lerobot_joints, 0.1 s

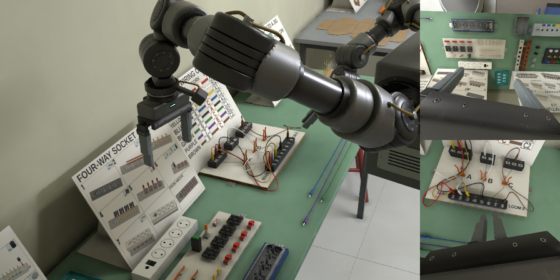R joints 90 51 -122 120 -34 -40 -74, 528 -280 138, 55 14 -82, 53 -82 21, 15. L joints 150 51 -142 103 -83 32 127, 450 470 429, 0 0 -100, 0 100 0, 110. Torso joints 800. Base. Camera -252 1170 998, 56 -67 -49, -78 -62 -5
{"right_j1.pos": 90.4, "right_j2.pos": 50.5, "right_j3.pos": -122.2, "right_j4.pos": 120.3, "right_j5.pos": -34.0, "right_j6.pos": -39.9, "right_j7.pos": -73.5, "right_grip.pos": 13, "left_j1.pos": 150.1, "left_j2.pos": 51.3, "left_j3.pos": -142.4, "left_j4.pos": 103.1, "left_j5.pos": -82.9, "left_j6.pos": 32.2, "left_j7.pos": 127.3, "left_grip.pos": 100, "t1.pos": 800.0, "forward.pos": 0.0, "left.pos": 0.0, "turn_left.pos": 0.0}

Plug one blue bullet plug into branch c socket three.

{"right_j1.pos": 94.2, "right_j2.pos": 53.5, "right_j3.pos": -123.5, "right_j4.pos": 117.9, "right_j5.pos": -39.3, "right_j6.pos": -31.7, "right_j7.pos": -81.7, "right_grip.pos": 13, "left_j1.pos": 150.1, "left_j2.pos": 51.3, "left_j3.pos": -142.4, "left_j4.pos": 103.1, "left_j5.pos": -82.9, "left_j6.pos": 32.2, "left_j7.pos": 127.3, "left_grip.pos": 100, "t1.pos": 800.0, "forward.pos": 0.0, "left.pos": 0.0, "turn_left.pos": 0.0}
